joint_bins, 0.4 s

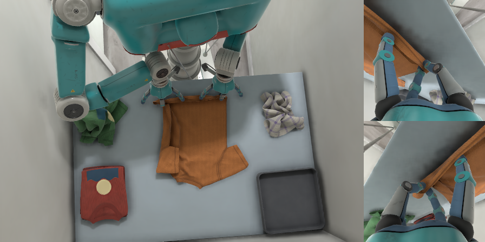R joints 35 31 -93 128 13 -100 112, 220 -133 826, 34 -6 -94, 93 -13 34, 0, tips 0 -5 121, 76 0 122, 0 9 123, -75 0 122. L joints -16 1 -44 121 -20 -90 24, 252 89 828, 34 -4 -94, -93 15 -34, 0, tips 0 5 125, 76 0 122, 0 -6 128, -75 0 122. Torso joints 553. Base. Camera 456 -111 1932, -13 3 -99, 22 98 0

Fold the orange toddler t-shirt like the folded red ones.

147 129 112 129 142 137 149 4 128 95 149 140 128 121 128 165 161 117 128 122 128 128 128 128 128 128 128 1 128 128 128 128 128 128 128 128 128 128 128 128 128 128 128 128
